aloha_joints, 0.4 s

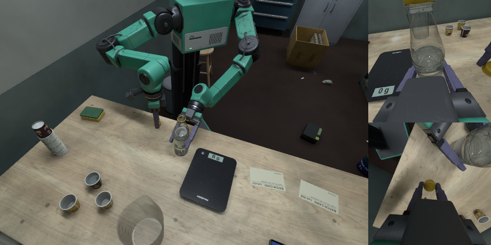R joints 4 73 -6 124 75 -98 -38, 388 -349 102, 0 0 -100, 95 -30 1, 31. L joints 72 -12 -122 60 -12 -26 113, 504 -298 79, 59 -69 -42, -76 -65 0, 58. Torso joints 796. Camera 909 -462 681, -61 27 -74, 40 92 1
[1.264, -0.214, -2.122, 1.049, -0.202, -0.448, 1.971, 0.72, 0.077, 1.282, -0.097, 2.166, 1.313, -1.715, -0.666, 0.38, 0.796]

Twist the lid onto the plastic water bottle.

[1.268, -0.214, -2.124, 1.053, -0.194, -0.450, 1.968, 0.66, 0.500, 1.363, -0.274, 2.145, 1.542, -1.865, -1.132, 0.33, 0.795]
